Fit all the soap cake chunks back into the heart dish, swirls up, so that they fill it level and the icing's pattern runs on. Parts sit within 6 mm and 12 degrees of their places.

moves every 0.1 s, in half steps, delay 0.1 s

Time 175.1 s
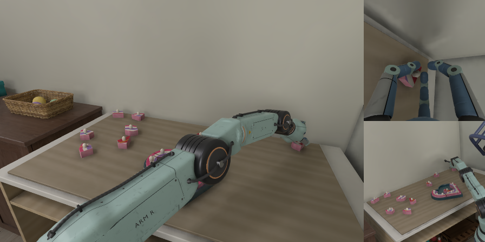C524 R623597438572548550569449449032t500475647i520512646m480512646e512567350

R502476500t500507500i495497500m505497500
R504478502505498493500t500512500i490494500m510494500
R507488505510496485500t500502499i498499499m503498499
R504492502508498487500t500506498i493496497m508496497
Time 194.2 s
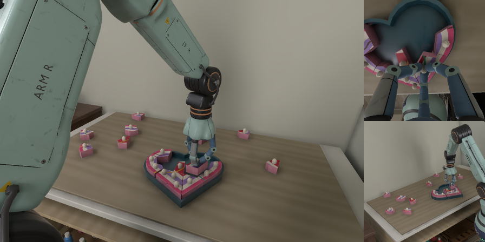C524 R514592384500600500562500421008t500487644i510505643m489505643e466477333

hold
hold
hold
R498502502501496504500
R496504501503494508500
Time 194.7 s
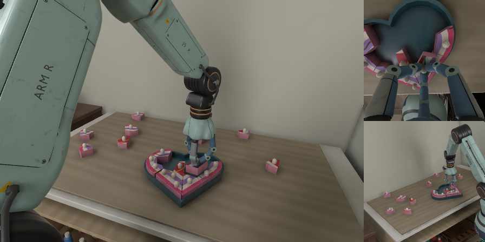C524 R513592384500600501562501422008t500487644i510505643m489505643e466477333

R496510501
R498516500
R498520500
R500522500
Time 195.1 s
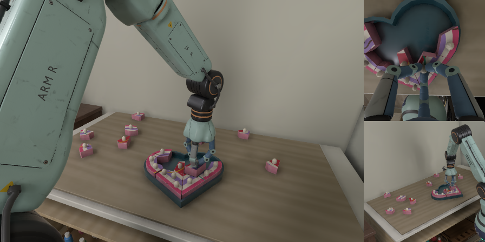C524 R513595384496600502564504423008t500487644i510505643m489505643e467479334

R502520498
R503518494
R501512494
R500506496
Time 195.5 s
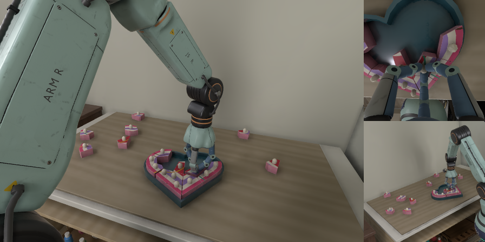C524 R513599384496600502564504423008t500487644i510505643m489505643e469480335

R500504498
hold
hold
Rt500508496i489494494m512495494
R500502500t500501500i499500500m501500500
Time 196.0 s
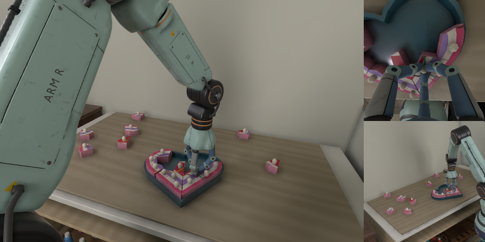C524 R513599384496600502564504423008t500487644i510505643m489506643e469480335

Rt500498500i502501500m498501500
R500502500t500496500i503502500m497502500
Rt500488501i511507501m490506501
Rt500482502i517510502m484510502
Rt500483502i519511503m482511503
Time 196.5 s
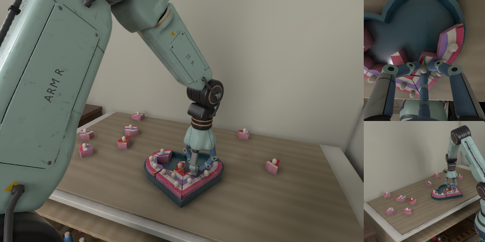C524 R513599384496600502564504423028t500475645i518510643m482510644e469480335

Rt500493501i518511503m484510503
Rt500500501i515509503m487508502
Rm493505502
Ri509506503
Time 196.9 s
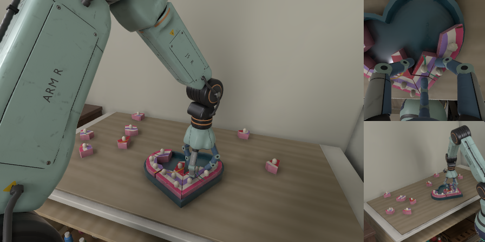C524 R513599384497600502564503423052t500468647i529517645m469518646e469480335

Ri508505503m498502502
Ri507504503m498501502
Rm499500502
Ri505503503m500500501
Ri504502503m500500501
Ri503502503m501499501
R500508498i503502503
R500506498i503502503m502499500
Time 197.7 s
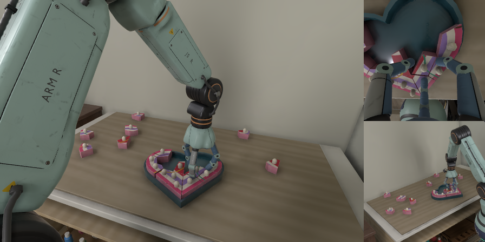C524 R513598384497600502564503423052t500469647i531518647m469518647e468479335

R500506500i502502502m503499500
R500496500i501502502m503499499
R500480500i501501501
R520470504t500511500i492495499m506496499
